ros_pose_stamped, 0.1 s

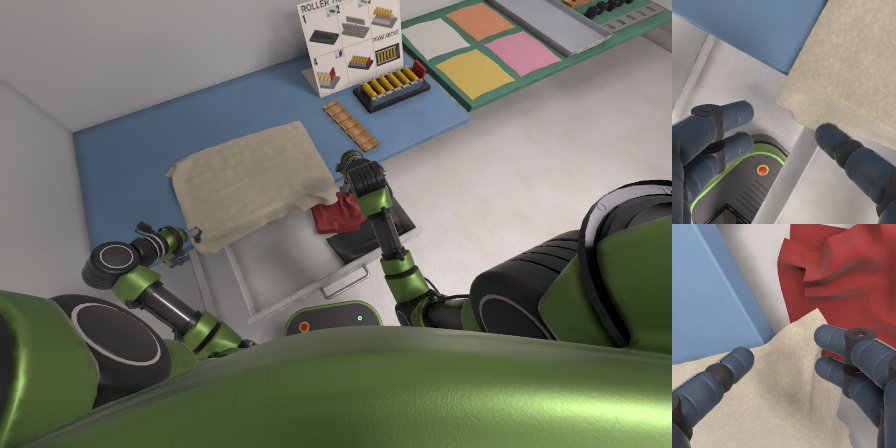R 549 -105 856, 31 11 -94, -95 2 -31, 40, tips 0 -29 146, 12 28 147, -12 28 147. L 383 375 857, 25 9 -96, 68 -73 10, 40, tips 0 29 146, 12 -28 147, -12 -28 147. Base. Head -9 66. Camera 90 -9 1544, 40 -6 -91, -15 -99 0
right_pose: {position: {x: 0.5488, y: -0.1054, z: 0.8563}, orientation: {x: -0.697, y: 0.698, z: -0.069, w: 0.151}}
right_gripper: {position: 0.0396}
right_thumb: {thumb_x: 0.0000, thumb_y: -0.0288, thumb_z: 0.1458}
right_index: {index_x: 0.0115, index_y: 0.0280, index_z: 0.1469}
right_middle: {middle_x: -0.0115, middle_y: 0.0279, middle_z: 0.1469}
left_pose: {position: {x: 0.3827, y: 0.3750, z: 0.8570}, orientation: {x: 0.920, y: 0.367, z: 0.134, w: 0.003}}
left_gripper: {position: 0.0402}
left_thumb: {thumb_x: 0.0000, thumb_y: 0.0294, thumb_z: 0.1458}
left_index: {index_x: 0.0115, index_y: -0.0280, index_z: 0.1467}
left_middle: {middle_x: -0.0115, middle_y: -0.0279, middle_z: 0.1470}
base: {forward: 0.0000, left: 0.0000, turn_left: 0.000}
head: {pan: -0.149, tilt: 1.149}

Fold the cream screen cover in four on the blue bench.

right_pose: {position: {x: 0.5706, y: -0.0984, z: 0.8723}, orientation: {x: -0.704, y: 0.698, z: -0.057, w: 0.122}}
right_gripper: {position: 0.0394}
right_thumb: {thumb_x: 0.0000, thumb_y: -0.0289, thumb_z: 0.1458}
right_index: {index_x: 0.0115, index_y: 0.0284, index_z: 0.1468}
right_middle: {middle_x: -0.0115, middle_y: 0.0284, middle_z: 0.1468}
left_pose: {position: {x: 0.4068, y: 0.3889, z: 0.8721}, orientation: {x: 0.904, y: 0.413, z: 0.113, w: 0.005}}
left_gripper: {position: 0.0404}
left_index: {index_x: 0.0115, index_y: -0.0282, index_z: 0.1467}
left_middle: {middle_x: -0.0115, middle_y: -0.0281, middle_z: 0.1469}
base: {forward: -0.0002, left: 0.0001, turn_left: 0.000}
